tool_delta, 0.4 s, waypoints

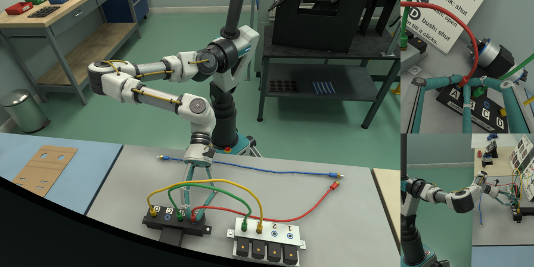R -79 641 325, -16 45 -88, -99 -9 13, 6, tips 0 -17 199, 3 4 196, -6 3 197. Base. Camera 712, -6 70 71, 100 8 0

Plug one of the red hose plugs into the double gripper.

R488498507500498499535t500537484i471481482m533482480 B500500500
